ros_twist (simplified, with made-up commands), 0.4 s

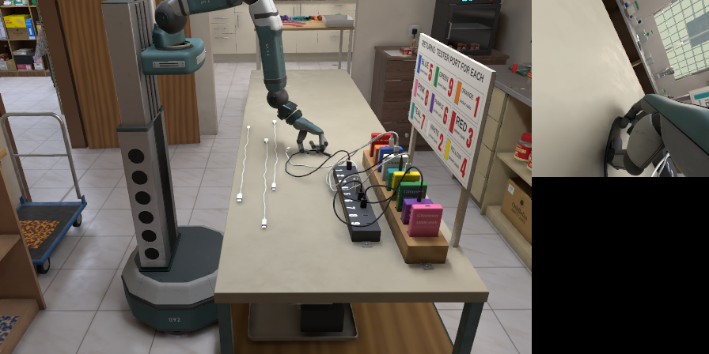R 561 -222 -2, 5 -36 -93, 100 1 5, 9, tips 17 29 106, 18 64 108, 6 43 74. Base. Camera 420 -1654 639, -2 89 -45, 100 1 -1

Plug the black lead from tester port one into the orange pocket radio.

twist: {linear: {x: 0.042, y: 0.112, z: 0.000}, angular: {x: 0.01, y: -0.01, z: 0.21}}
gripper: {position: 0.010}
thumb: {thumb_x: 0.000, thumb_y: 0.000, thumb_z: 0.000}
index: {index_x: 0.000, index_y: 0.000, index_z: 0.000}
middle: {middle_x: 0.000, middle_y: 0.000, middle_z: 0.000}
cmd_vel: {linear: {x: 0.000, y: 0.000}, angular: {z: 0.000}}
